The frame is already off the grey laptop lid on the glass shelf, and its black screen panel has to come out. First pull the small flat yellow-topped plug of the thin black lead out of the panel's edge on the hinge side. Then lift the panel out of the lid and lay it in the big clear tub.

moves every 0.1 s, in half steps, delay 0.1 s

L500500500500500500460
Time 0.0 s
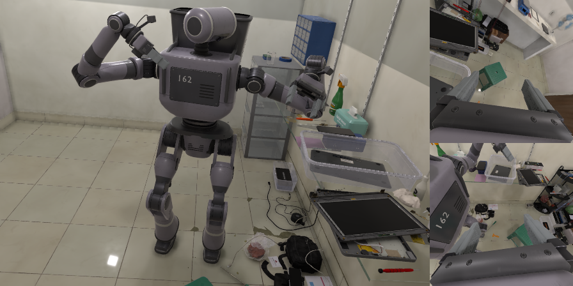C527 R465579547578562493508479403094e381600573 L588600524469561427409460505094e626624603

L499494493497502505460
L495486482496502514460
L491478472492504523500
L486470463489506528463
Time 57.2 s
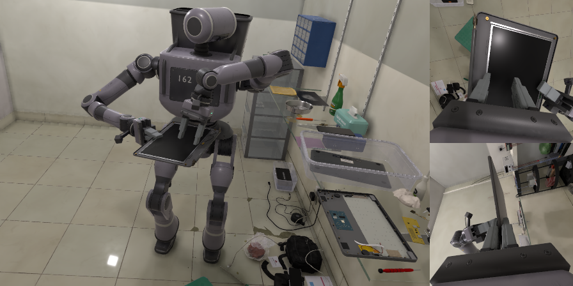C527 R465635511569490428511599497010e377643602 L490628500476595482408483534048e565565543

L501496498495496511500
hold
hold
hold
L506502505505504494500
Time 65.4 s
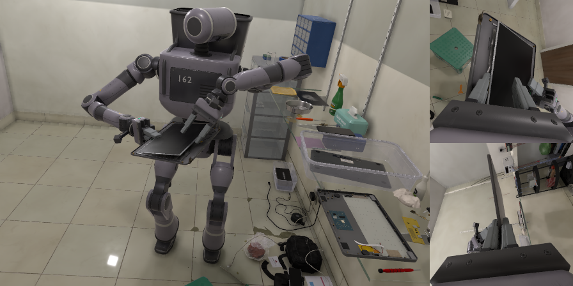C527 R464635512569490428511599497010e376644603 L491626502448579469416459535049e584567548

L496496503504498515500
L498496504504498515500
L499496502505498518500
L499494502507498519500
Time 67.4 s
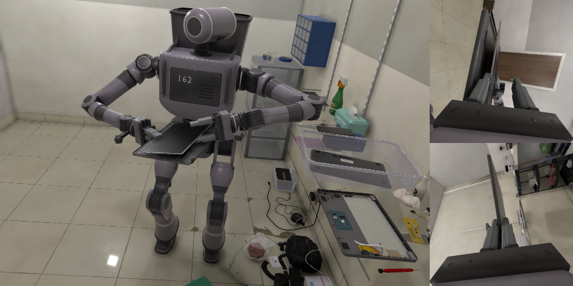C527 R465635512569490429511599497010e377644602 L494621502404522481476403509048e605607553

L500498500
L499498502501500503500
hold
hold
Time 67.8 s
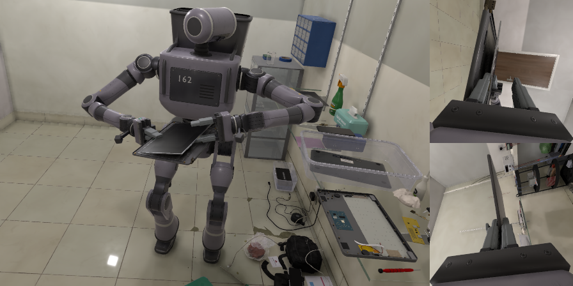C527 R465635512569490429511599497010e377644602 L494621502404519480479402507048e606610554

L500502500500500500460
L502506501500500500460
L502508501500500500460
L502506501
L501506498500500500473
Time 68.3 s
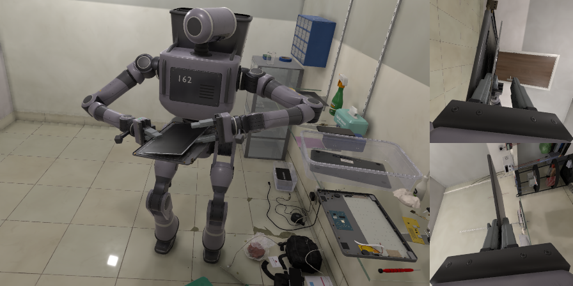C527 R465635511569490428511599497010e377644602 L494622502404519481479402507027e606610554

L501504498
L500502500
L500500500
L500502500
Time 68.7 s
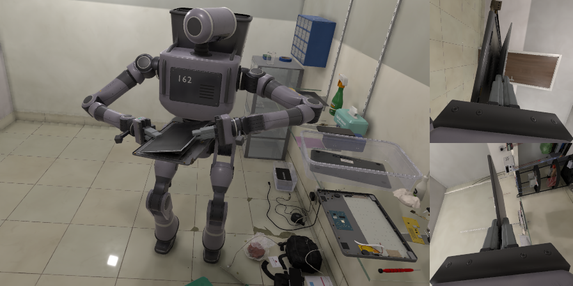C527 R465634511569490428512599497010e377644602 L494624501404521481478403507004e606611554

L500502500
L500504500
L500504500
L500504500
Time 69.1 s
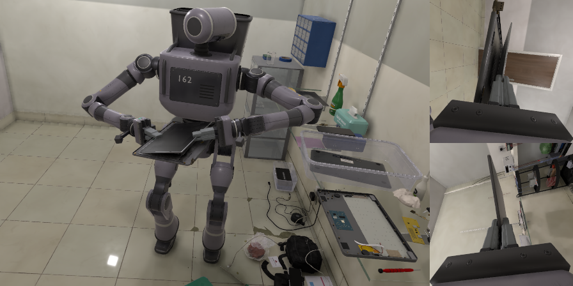C527 R465635511569490428511599497010e377644602 L495625501404521481478403507003e606611554

L500504500
hold
hold
hold
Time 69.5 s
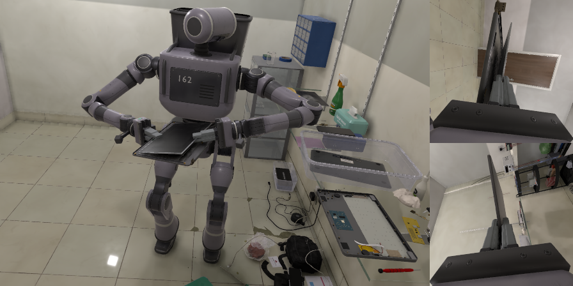C527 R465635511569490428511599497010e377644602 L495626501404520481479403507003e606613554

hold
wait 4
L508496497
L518494495
L528490491
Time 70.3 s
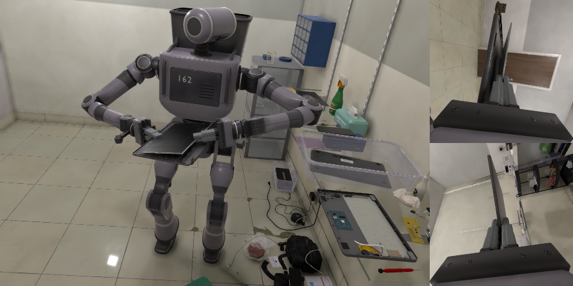C527 R465635511569490428511599497010e377644602 L496626501404520481479403507003e606613555

L534488489500500500500
L537478486498500499500
L539468487499498497500
R490500498500502500500 L545460488500496496500
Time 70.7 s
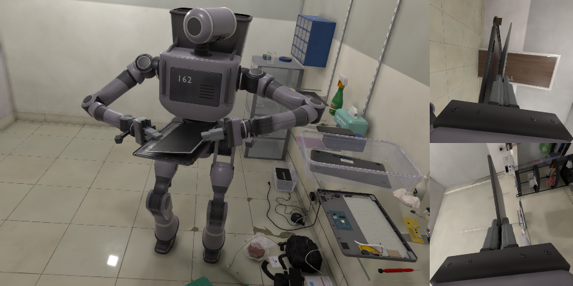C527 R465635511569490428511599497010e377644602 L503622499404521481478403508003e609612557

R479500493500504500500 L552460489501494494500
R472502489500506500500 L565468488504490491500
R468502487500506500500 L578478488508484488500
R463504485500506500500 L591488489509478486500
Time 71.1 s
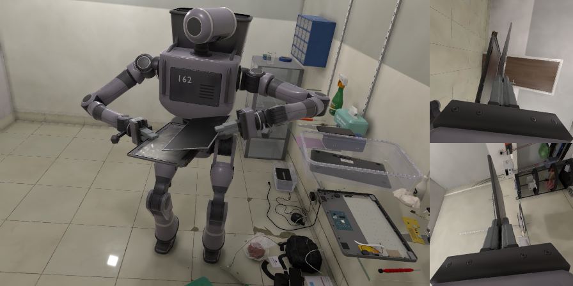C527 R461635510567491426510599497010e376644603 L516615496407527475471404505003e614606562

R459502483500506500500 L600494489510476487500
R456502482502508501500 L609498489511474485500
R450500479502510501500 L612498491512472484500
R448494478499510502500 L611498494511472485500
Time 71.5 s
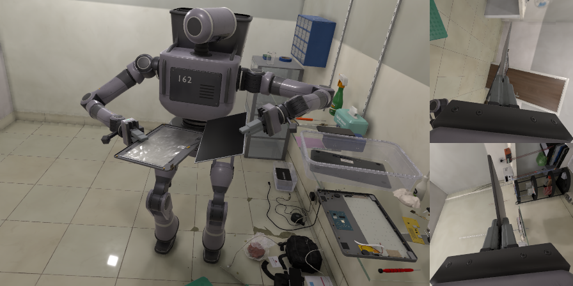C527 R452636506563493423509600498010e374643606 L537614494416539462461408491003e621601573

R449490481499508502500 L611496499510470487500
R450482479499508502500 L614494502508468488500
R452476480500510500500 L611492508508468488500
R454474481502510501500 L611490512507468490500
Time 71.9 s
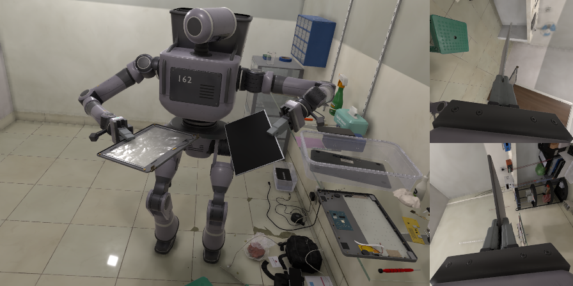C527 R441634502559494419506600497010e372640607 L561613494431550448455414475003e627599586

R456470482502508501500 L611488517506466492500
R457466482500506500500 L612486521504466491500
R461466484500506500500 L610484525503464493500e509506561
R465470486499508502500 L605484529503464495500e507508561
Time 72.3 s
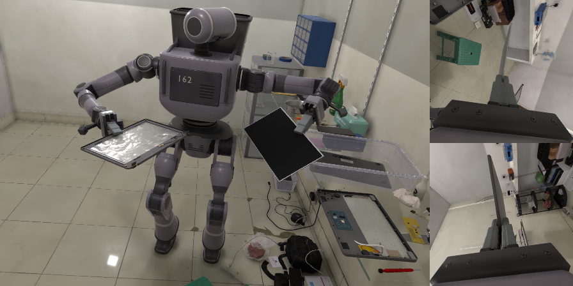C527 R432628498554496416505600498010e367632607 L585611498450557435457418461003e629599599

R467470487 L606488534501464494500e502510563
R473474487500504500500 L603492539501464494500e498508561
R476478489500504500500 L601494543499462493500e495512562
R482482492500506500500 L596496545497464492500e494510561
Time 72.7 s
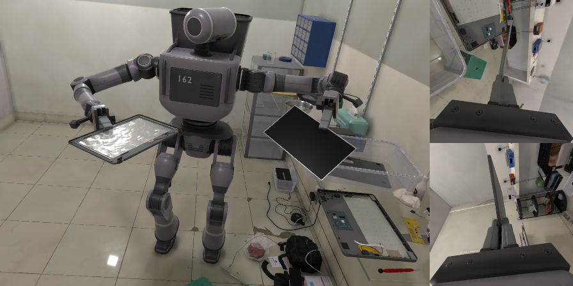C527 R425623495551497414504600498010e365626606 L607609505472560425466421450003e630601612

R485486493 L594498548497464492500
R493490497 L591500551497464492500
L589502555495464491500
L582504556494466493500
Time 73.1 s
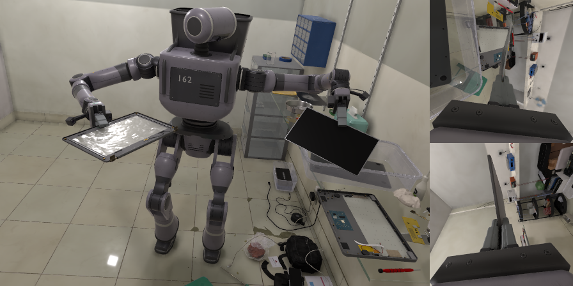C527 R423620494549497413503600499010e364622606 L627609515497559420475422443003e628603625

L577506553494468493500
L569506550494470493500e481506546
R500498500 L564506547494472493500e481510540
L557504544494474493500
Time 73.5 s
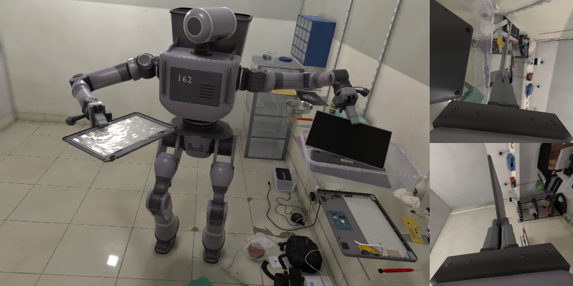C527 R423620494549497413503600499010e364622606 L643610527519556419484421441003e624603637

L552504540496478494500
L544502534496482494500
L539502529495482496500
L534502527497484496500
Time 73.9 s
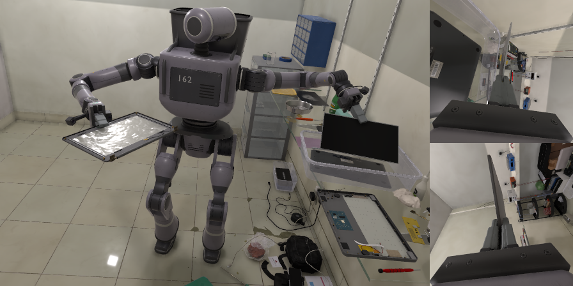C527 R423620494549497413503600499010e364622606 L653611535534552422489420441003e621604644

L527502522497488496500
L516502512498494499500
L505500504
hold
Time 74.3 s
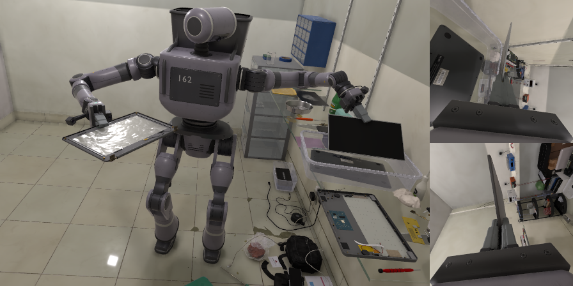C527 R423620494549497413503600499010e364622606 L658612538540551424493419442003e619605647

hold
L496516498498500499500
L493536497
L493550497
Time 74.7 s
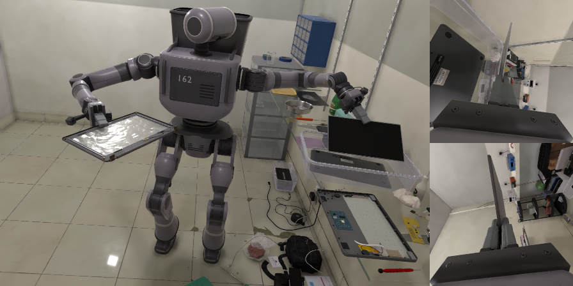C527 R423620494549497413503600499010e364622606 L658614538541551424492419442003e619605647

L491554496
L490558493e496522505
L492558494e496522503
L492556494e497520501
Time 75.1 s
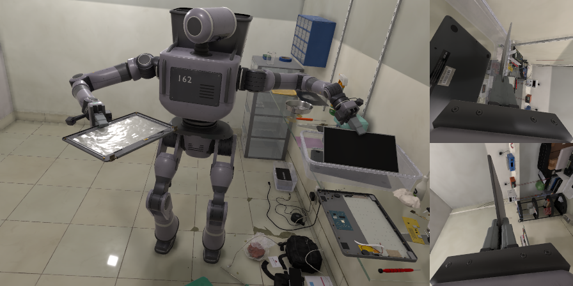C527 R422620494549497413503600499010e364622606 L656626537541551424492419442003e618608648

L493550492e498520499
L494542489
L497534488
L498526486
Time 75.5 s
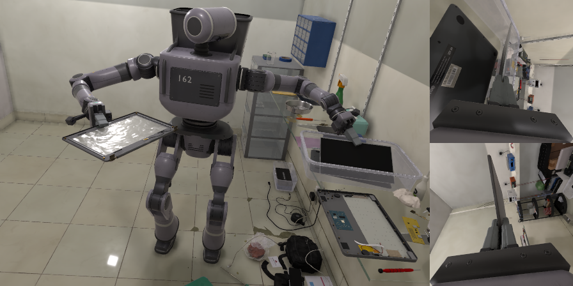C527 R423620494549497413503600499010e364622606 L655636535541551424492419442003e618612647

L499518484
L498510486
L498506490
L498500495
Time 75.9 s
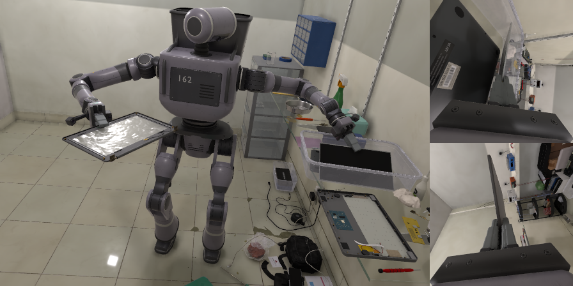C527 R423620494549497413503600499010e364622606 L654640532541551424492419442003e619614645

hold
hold
L500500500498500499539
hold
hold
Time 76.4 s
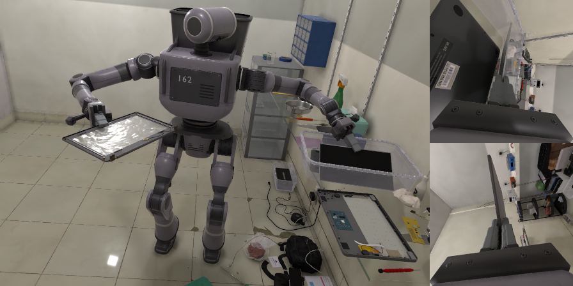C527 R423620494549497413503600499010e364622606 L654640531541551424492419442003e619614644

hold
hold
hold
hold
hold
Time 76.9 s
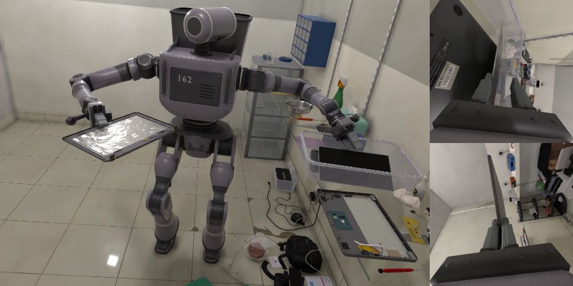C527 R423620494549497413503600499010e364622606 L654640531541550424492419442042e619614644

L500506500504500500500
L501512503507500499500
L501518503509500500500
L502524505512500499500
L500526504512500499500
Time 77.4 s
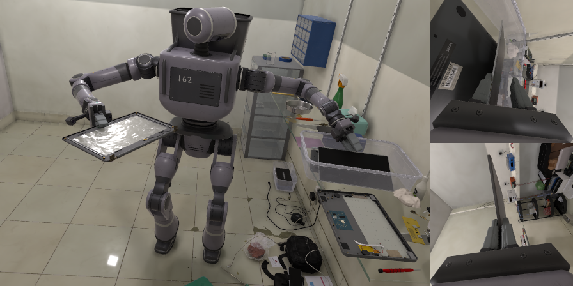C527 R423620494549497413503600499010e364622606 L654642532541553426492421439042e620614643

L501526503512500499500
L499524502510500498500
L501524503510500498500
L501526503510500498500
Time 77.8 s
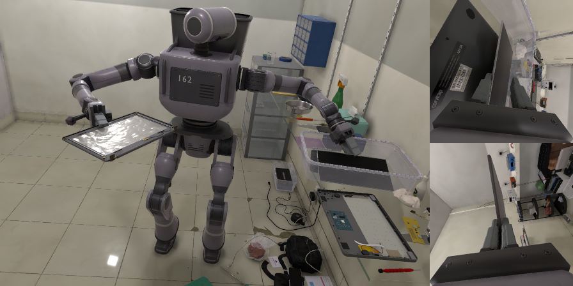C527 R423620494549497413503600499010e364622606 L655647533542559431491427432042e621612642

L502524505512500499500
L501518512513500500500
L502512519514500498500
L502504523512500499500
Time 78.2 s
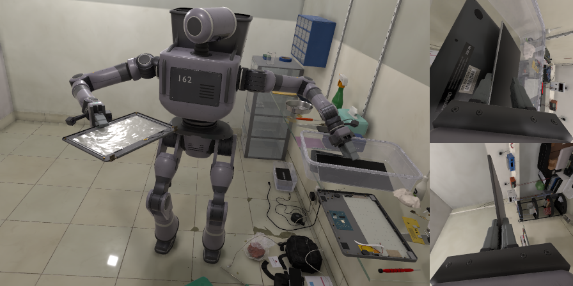C527 R423620494549497413503600499010e364622606 L655652535542564436490433426042e622611641

L502498523507500499500
L501496521504500500500
L502496519
hold
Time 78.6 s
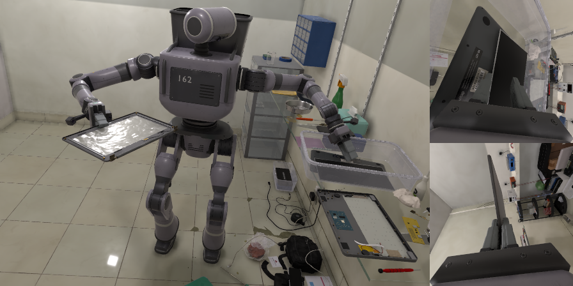C527 R422620494549497413503600499010e364622606 L655652539543568440489438422042e621608643

hold
hold
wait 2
L502502501
hold
